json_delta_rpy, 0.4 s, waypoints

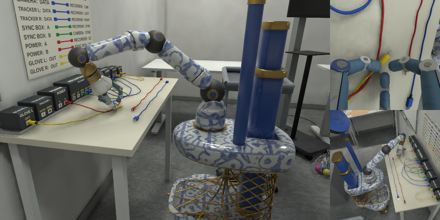R 462 155 824, -35 -43 -83, -93 25 27, 15, tips 0 -16 133, 13 8 133, -14 8 132. Base. Camera 74 1070 1156, 18 -92 -35, -98 -19 1

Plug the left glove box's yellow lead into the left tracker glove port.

{"arm": {"position": {"x": 0.8, "y": 0.1, "z": -16.3}, "rotation": {"roll": 0.1, "pitch": 0.0, "yaw": 0.0}, "thumb": {"thumb_x": 0.0, "thumb_y": 0.4, "thumb_z": 0.4}, "index": {"index_x": -0.6, "index_y": -0.3, "index_z": -0.2}, "middle": {"middle_x": -0.4, "middle_y": 0.1, "middle_z": 0.2}}, "base": {"forward": 0.1, "left": 0.0, "turn_left": 0.0}}
